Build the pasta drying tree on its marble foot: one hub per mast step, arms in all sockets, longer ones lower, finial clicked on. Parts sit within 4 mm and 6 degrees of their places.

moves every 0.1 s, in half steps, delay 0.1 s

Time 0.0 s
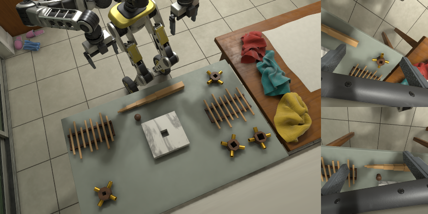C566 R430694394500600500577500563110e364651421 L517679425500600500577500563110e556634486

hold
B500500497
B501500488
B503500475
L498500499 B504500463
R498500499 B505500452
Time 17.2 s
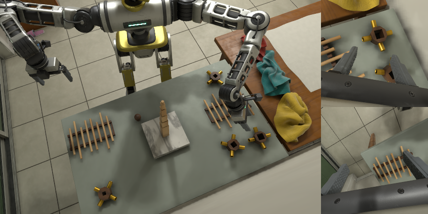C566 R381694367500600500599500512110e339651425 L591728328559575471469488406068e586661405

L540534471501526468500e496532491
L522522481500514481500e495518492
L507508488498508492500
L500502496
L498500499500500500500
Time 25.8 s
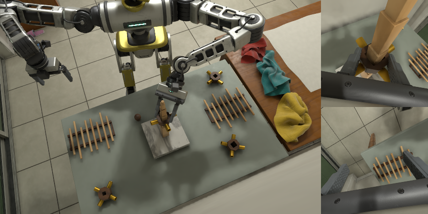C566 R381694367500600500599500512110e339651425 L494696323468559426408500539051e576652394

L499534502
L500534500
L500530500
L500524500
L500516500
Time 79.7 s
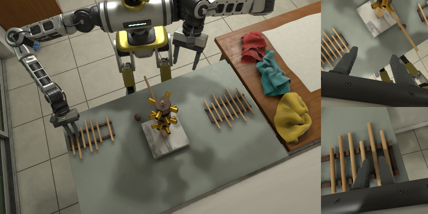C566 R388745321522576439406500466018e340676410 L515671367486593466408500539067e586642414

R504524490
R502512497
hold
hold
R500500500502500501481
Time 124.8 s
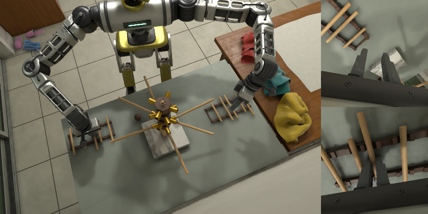C566 R407753326500600501406500466008e359687378 L568713343468592476457463418030e595667427

R508440495494508491500
R516426489489516484500
R528408482481526474500
R540392473476534466500
R551386468477536465500
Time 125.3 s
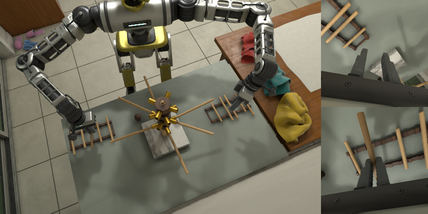C566 R412732323514598488403512481008e355681381 L568713343468592476457463418030e595667427

R560388462481534467500e504478490
R568394460485530472500e516476475
R574400457489526476500
R581410454493520481500
R589420449496516483500
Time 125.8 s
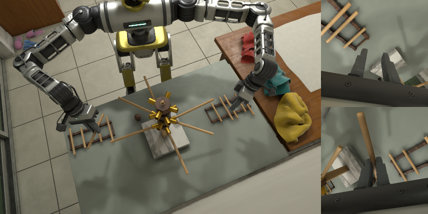C566 R430702312534588467407537505008e358675377 L568713343468592476457464418030e595668427

R596434445497512486500
R603448442499508487500
R607466440501506487500
R609482436501504484500
R607498435498504477500
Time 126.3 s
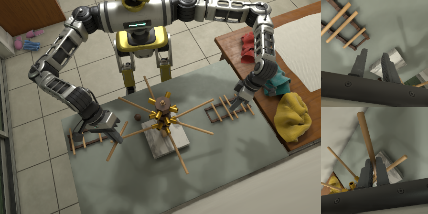C566 R455688299541584464413548513008e381670360 L568713343468592476457464418030e595668427

R602510439495504473500
R582518460494506472500
R558520482493506477500
R535516505
R518512521499500494500
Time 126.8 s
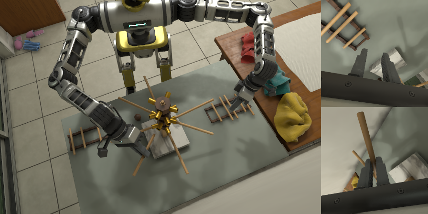C566 R481690287557571459427567515008e398674355 L568713343468592476457464418030e595668427

R508506517
R501504506500500500500
hold
R500500500
hold
R500500504
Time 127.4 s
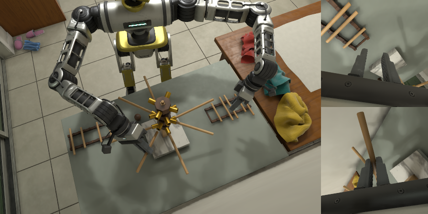C566 R482691289558571459428568515008e398676355 L568713343468592476457463418030e595668427

R502502508503500499500
R501504510
R505502510
R505502510
R505504510
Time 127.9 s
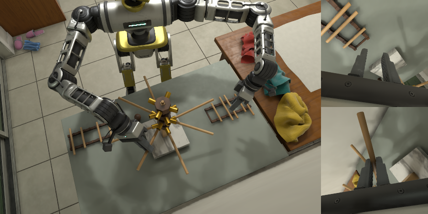C566 R483692292558571460428568516008e397676355 L568713343468592476457463418030e595668427

R504504509
R504502509
R504502509
R504502509
R504502509
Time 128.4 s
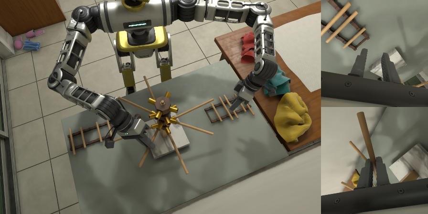C566 R484692294558571460428568516008e396677356 L568713343468592476457463418030e595668427

R504502509
R505502510
R505502510
R504502509
R503502507
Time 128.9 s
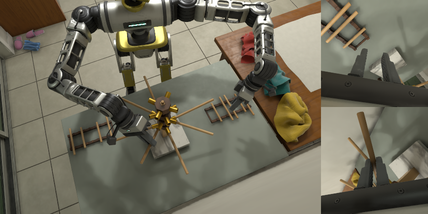C566 R485693297558571460428568516008e396677356 L568713343468592476457463418030e595668427

R502502504
hold
hold
hold
R500500500500500500521
hold
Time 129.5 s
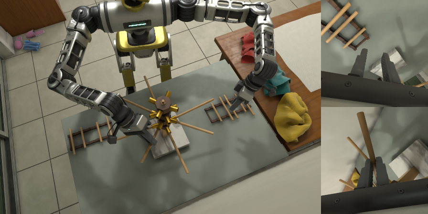C566 R486693298558571460428568516008e396678356 L568713343468592476457463418030e595668427

hold
R500500500
R495492504 L505504503499504497500
R484480511 L512512507496508491500
R473466516 L523522519496516483500
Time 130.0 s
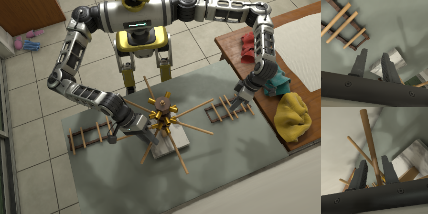C566 R485693298558571460428568516029e395677356 L569713343468592476455464418030e595668427

R469458519 L535532534494524475500
R474446507 L549542550494532468489
R481432486 L558550565496536462500
R487434475500500500500 L565552574495538459500
R493450477 L565550574492540460500
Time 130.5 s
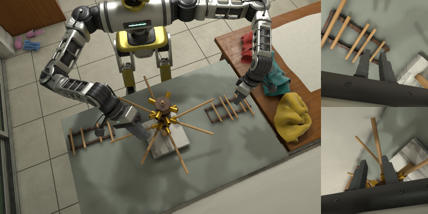C566 R478679300558571460428568516029e391671356 L580723354487597478429475434019e596669438

R496470483 L561546564488536462500
R500488493 L553540547485528467500
L538532529487520475500
R500500500 L525526513491512485500
L514518504495506492500
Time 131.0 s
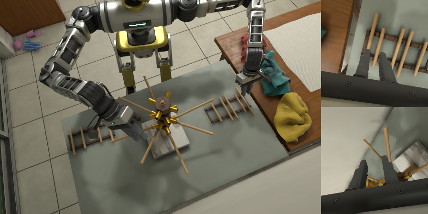C566 R477672296558571460428568516029e394667356 L595735369511594468408498460019e595667457

L506508502498502496500
hold
hold
L500500500
L501512498
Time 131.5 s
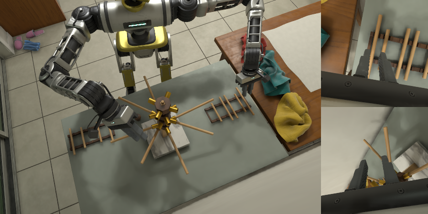C566 R477672296558571460428568516029e394667356 L596737370514593465407500463019e594667458

L502530494
L504544490
L504552490
L503546492
L502532494
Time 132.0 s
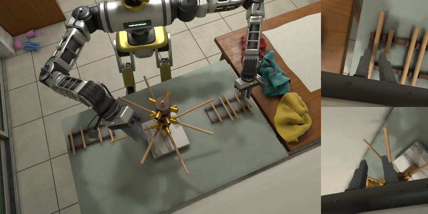C566 R477672296558571460428568516029e394667356 L597747368514593465407500463019e595668454

L502518497
hold
L500502500
L498500499500500500481
hold
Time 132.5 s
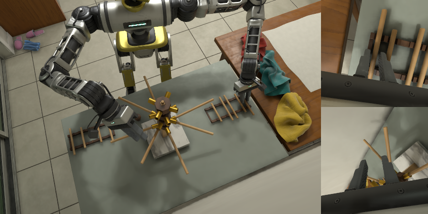C566 R477672296558571460428568516029e394667356 L597751367514593465407500463019e596669451

hold
hold
hold
hold
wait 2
L500480500
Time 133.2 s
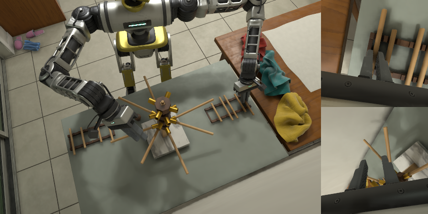C566 R477672296558571460428568516029e394667356 L597751367514593465407500463009e596669451

L498458499
L490438496501500503500
L478424493502502504500
L458408488503506507500
L441398484502508511500
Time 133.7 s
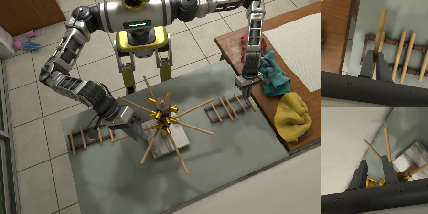C566 R477672296558571460428568516029e394667356 L594735366512593466407498464009e595667455

L430398484501510513500
L422402484500514514500
L415406484500518514500
L408408485502520515500
L403414486501524517500
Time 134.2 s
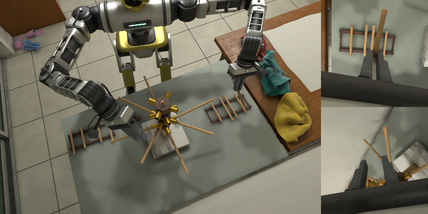C566 R477672296558571460428568516029e394667356 L576710362498594466404488474009e596667450

L398422490501526517500
L390430494504530517500
L383440497505534515500
L379454501507536516500e487464430
L374468508509536515500e483456430
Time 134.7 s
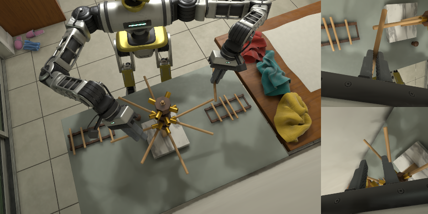C566 R477672296558571460428568516029e394667356 L543688360473593473404473503009e596666432

L377486512511536512500
L384506512515536507500
L405516504513528506500
L430522494510518504500
L460518482506508502500
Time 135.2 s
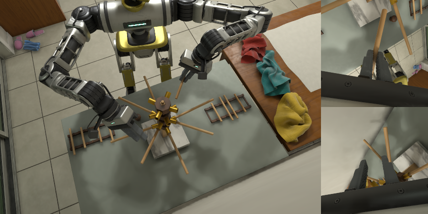C566 R477672296558571460428568516029e394667356 L513688362461592494411464528009e589659410

L479512473
L493506481
L499502494
hold
hold
hold
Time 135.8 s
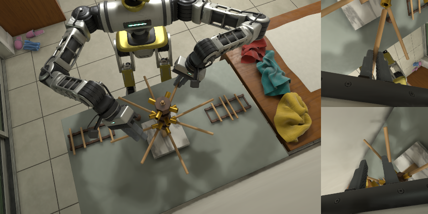C566 R477672296558571460428568516029e394667356 L509690358461592497412463529009e585659403

L500498496500502500500
L501498491
L499500490
L496502491
L496502491
L496502491
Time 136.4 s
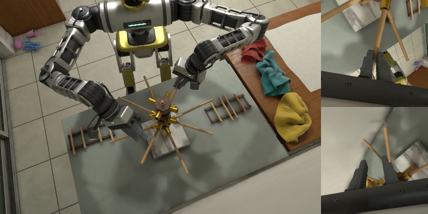C566 R477672296558571460428568516029e394667356 L508690356461592497412463530009e584659401

L496502491e494492494
L495502490
L495502490
L496502491
L496502491
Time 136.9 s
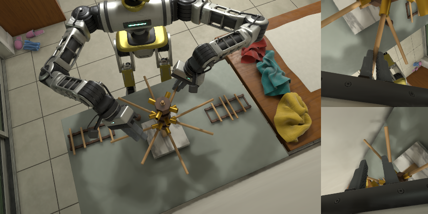C566 R477672296558571460428568516029e394667356 L507690353461592497412463530009e582658399

L496502491
L495502490
L495502490
L496502491
L497502493
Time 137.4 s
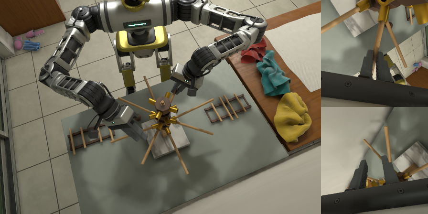C566 R477672296558571460428568516029e394667356 L506691350461592497412463530009e581659397

hold
L499500497
hold
L500500500
hold
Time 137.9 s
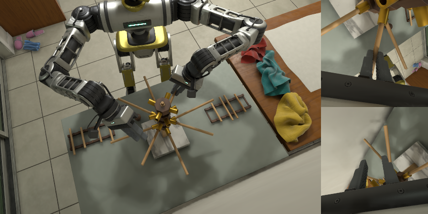C566 R477672296558571460428568516029e394667356 L506691349461592497412463530009e580659397

hold
L500500500500500500521
hold
hold
hold
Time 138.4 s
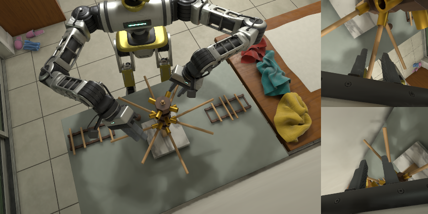C566 R477672296558571460428568516029e394667356 L506691349461592497412463530030e580659397

R497500501 L500498500
R490498505500500507500 L507484500
R475498513500498514500 L513468501
R456506524501494524500 L522456502
R436524533505490534489 L531452503501498498500
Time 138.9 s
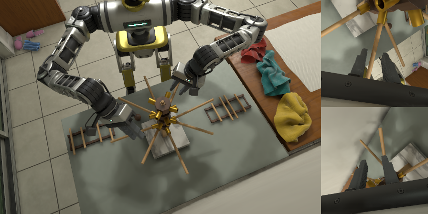C566 R475672298555574460425564516029e393665356 L507688350460592497412463530030e581658397

R423548539509484539500 L551472509502488494500
R417568542512478541500 L575500516501476487500e531494548
R418582543513476539500 L592528523503468483500e539506562
R423588544515474536500 L604548526506462480500e541516571
R428592542515474533500 L609562529507458478500e537524573
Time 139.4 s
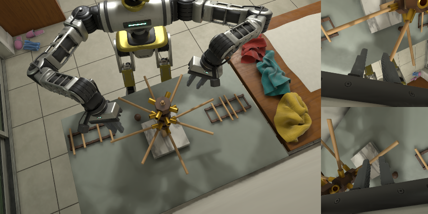C566 R452688309528593475405530503018e382665359 L527686354471595492405472511030e587656407

R435592544513476527500 L608566531508458479500e531524571
R441594545513476525500 L604570530510458480500
R443596545512476522500 L601570531512458481500
R450598546512476519500 L594566531513462482500
R455596549511476516500 L582560528512466484500
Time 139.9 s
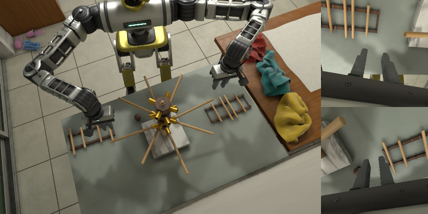C566 R435715321509599491402507482018e372674365 L556704362492600494405491470030e594663426

R463590548511480512500 L561546520509474489500
R471582543509484508500 L541530514506484494500
R480564532506488506500 L520514506502492497500
R490542520504494505500 L506504502
R496522510503498502500 L500500500501500498500
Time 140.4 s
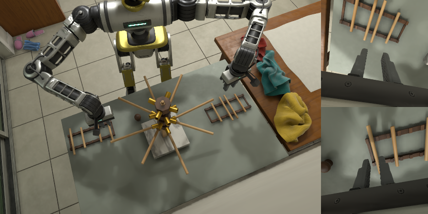C566 R427735332501600499406500467018e365682371 L568713367500600500411499454030e596666433

hold
R500500500 L500500500500500500500
L500500500
R500502500
R500518500
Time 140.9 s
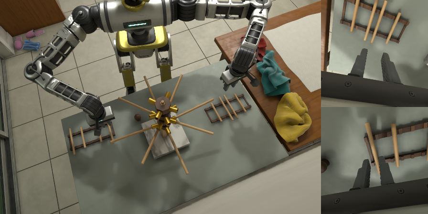C566 R426738333500600500406500466018e365683371 L568713367500600500412500453030e596666433

R502536501498500499500
R503548499
R500552500
R500542500
R500528500
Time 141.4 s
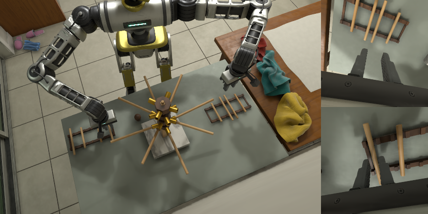C566 R426749333500600500406500466018e366687372 L568713367500600500412500453030e596666433

R500514500
hold
hold
R500500500500500500481
hold
hold
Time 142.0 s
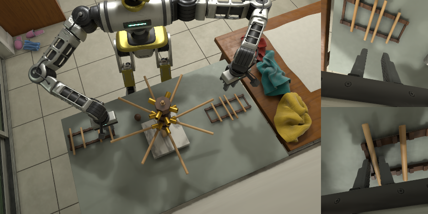C566 R426752333500600499406500466010e366688372 L568713367500600500412500453030e596666433

hold
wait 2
R500482500e498484496
R501462503501498498500
R508450514499496490500
R518446528499492478500
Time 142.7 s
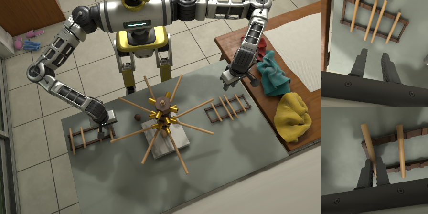C566 R426748333501600500406500466008e365686372 L568714367500600500412500453030e596666433

R533436552505488465500
R548428573512488458500
R558420577521492459500
R565412574526498462500
R567404566529502469500
